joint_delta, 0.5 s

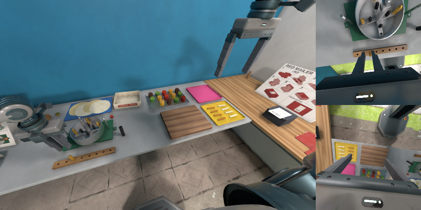R joints -6 129 23 108 -49 90 -152, 442 -426 419, 0 0 -100, 0 100 0, 128. L joints 112 61 -121 123 -87 75 59, 496 342 109, 1 0 -100, 1 -100 0, 25. Torso joints 703. Base. Camera 135 -24 599, 72 -21 -67, -28 -96 0

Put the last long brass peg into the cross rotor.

R500500500501499499500500 L488517495544475494532500 B500500500
